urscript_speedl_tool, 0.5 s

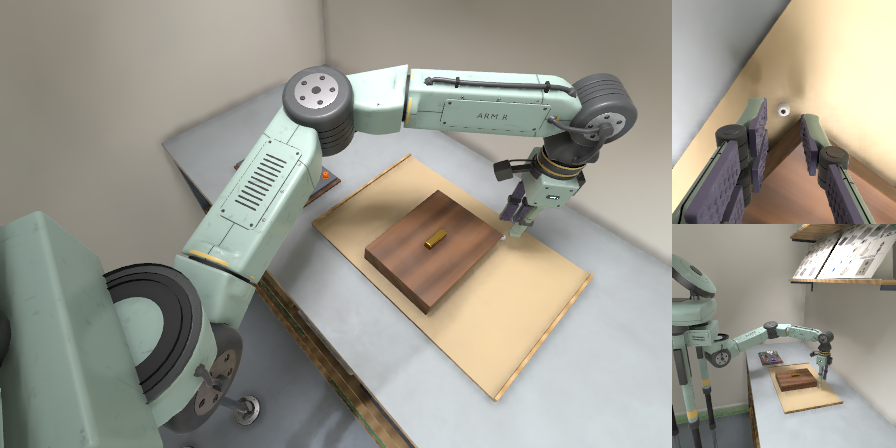R 328 516 365, -1 100 0, -18 -1 -98, 25. Base. Camera 587, -3 81 58, 100 3 0

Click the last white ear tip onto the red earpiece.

speedl(in_tool([0.004, 0.000, 0.011, 0.01, 0.00, -0.01]), a=5)
rq_move(201)
set_base([0.000, 0.000, 0.000])
